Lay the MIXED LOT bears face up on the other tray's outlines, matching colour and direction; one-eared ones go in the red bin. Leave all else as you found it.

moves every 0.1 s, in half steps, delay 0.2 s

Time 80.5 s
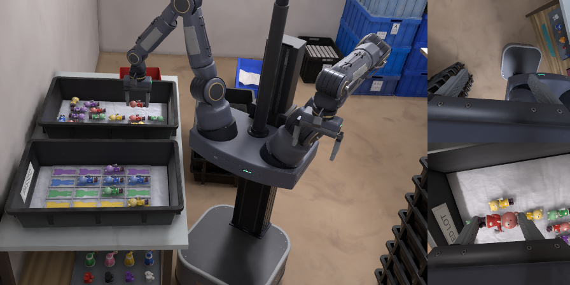C536 R447765664500600498400500496070e496644663 L596705530500600500413500550110e642648593

R518490367496498499500
R518494367
R519496364496498499500
R518498365
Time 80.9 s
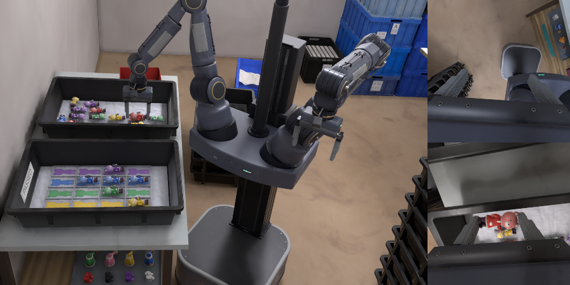C536 R451762636500600497400500494070e494644662 L596705530500600500413500550110e642648593

R518500367496498499500
R519502364
R518504365496498499500
R518506365
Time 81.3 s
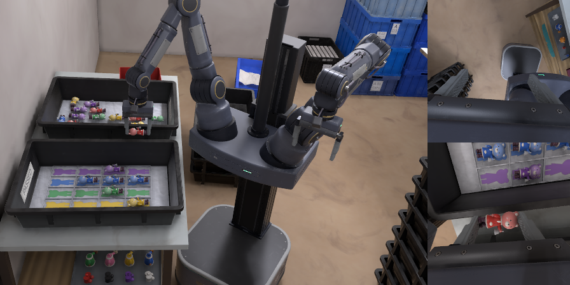C536 R454762608500600495400500492070e486645650 L596705530500600500413500550110e642648593

R519510369496498499500
R518512367
R516518368496498501500
R516524374496496501500
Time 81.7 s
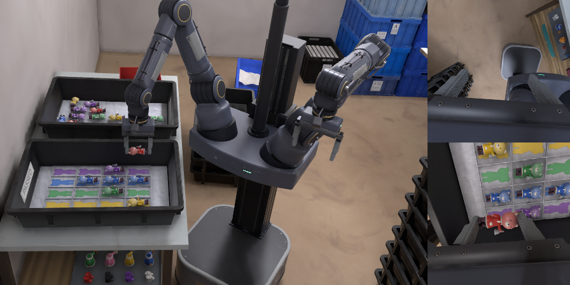C536 R458763579501600494400500491070e481649629 L596705530500600500413500550110e642648593

R517534376
R515542378498498499500
R512556396
R510566422
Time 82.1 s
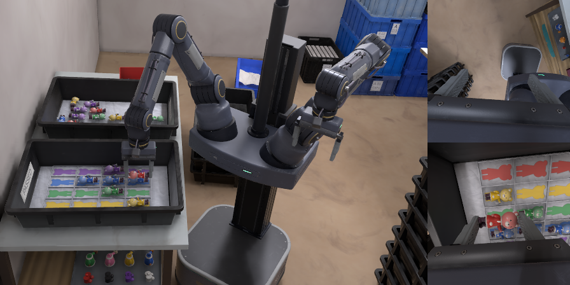C536 R462769552501600493401500489070e480658608 L596705530500600500413500550110e642648593

R505562455496500501500
R502546480
R499526496
hold
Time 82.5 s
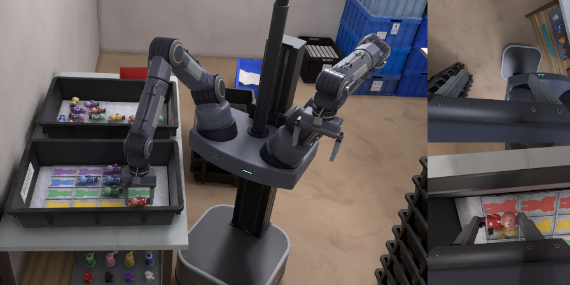C536 R464781537501600491401500488070e479668595 L596705530500600500413500550110e642648593

hold
hold
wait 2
R499498502
hold
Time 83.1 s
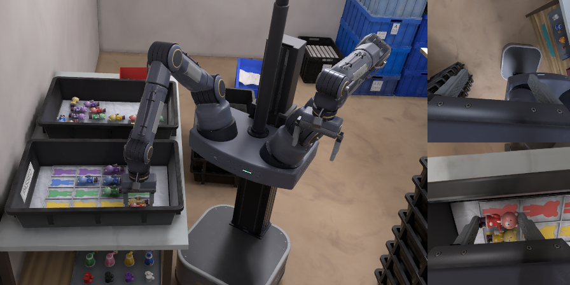C536 R464784537501600491401500488070e478669594 L596705530500600500413500550110e642648593

R499500502
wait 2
R499520502
R499540502
R499542502
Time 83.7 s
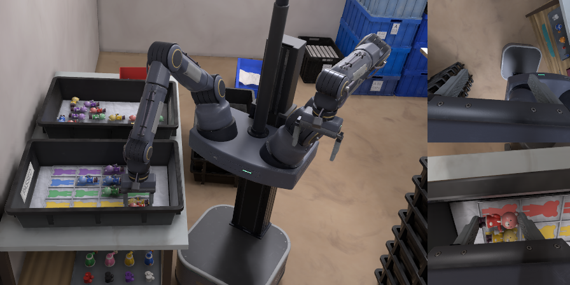C536 R464784537501600491401500488070e478669594 L596705530500600500413500550110e642648593

R501528502500500500511
hold
R501504502
hold
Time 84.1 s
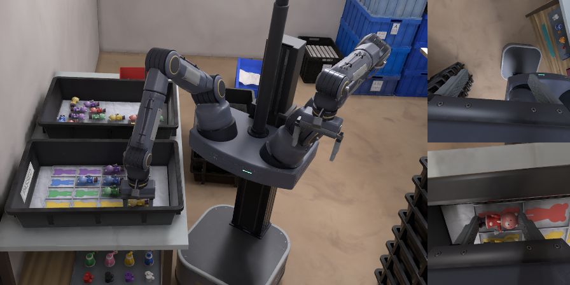C536 R464792537501600491401500488070e477673591 L596705530500600500413500550110e642648593

hold
hold
R501494502
R501480502
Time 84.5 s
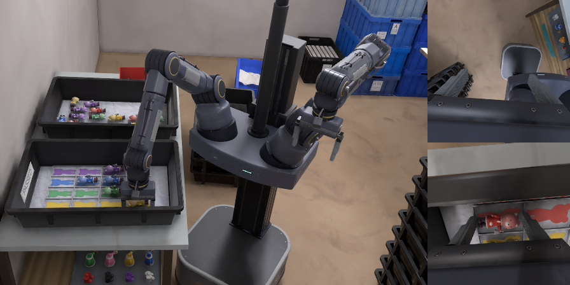C536 R463792537501600491401500488081e477674591 L596705530500600500413500550110e642648593

R501460504500500500460
R498432513500502500460
R490414530500506500460
R479412563501514498500
